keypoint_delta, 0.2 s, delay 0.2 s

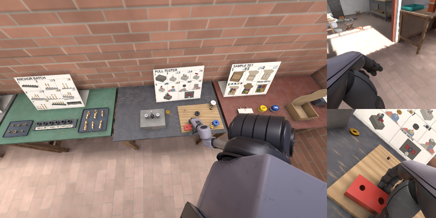R 235 942 314, 0 100 0, -17 0 99, 55, tips 15 13 124, 24 82 125, 5 84 125, -14 82 122, -35 82 109. L -229 767 -306, -49 86 15, 18 -7 98, 96, tips 15 12 123, 26 -105 124, 5 -106 125, -16 -106 122, -40 -102 103. Base. Head -59 63. Camera 1748, 0 89 45, 100 0 0

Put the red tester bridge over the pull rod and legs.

R500500500499500509503500490t500504500i500494500m500494500r500495500l501495500 L500500500 B500500500 E500500
